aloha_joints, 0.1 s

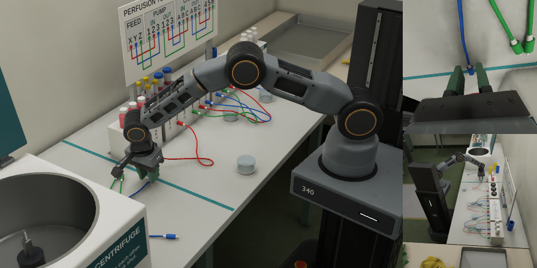R joints 53 60 69 -12 57 124, 367 -468 31, -19 -4 -98, 16 -99 1, 26. Torso joints 464. Base. Camera 1169 426 903, -65 -55 -53, -64 77 -2
[0.933, 1.040, 1.201, -0.207, 0.996, 2.170, 0.28, 0.464, 0.000, 0.000, 0.000]

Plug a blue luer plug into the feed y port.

[0.935, 1.061, 1.196, -0.210, 0.977, 2.173, 0.28, 0.464, 0.000, 0.000, 0.000]
